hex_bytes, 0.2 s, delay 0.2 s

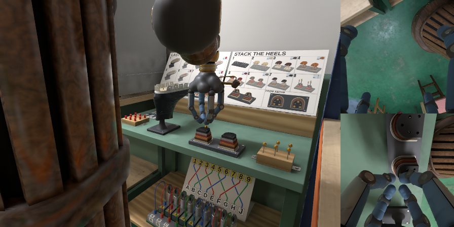R 136 228 742, 0 100 0, -99 0 -13, 16, tips 0 -18 179, 18 0 179, 0 18 179, -18 0 179. L -453 44 812, 0 100 0, 95 0 -30, 195, tips 0 110 179, 110 0 179, 0 -110 179, -110 0 179. Base. Camera 321, 0 27 96, 100 0 0

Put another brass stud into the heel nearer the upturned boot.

87B7A778D800800800E97800800800800800800800800800800800800805800802800800800000800800800800800800800800800800800800800800800
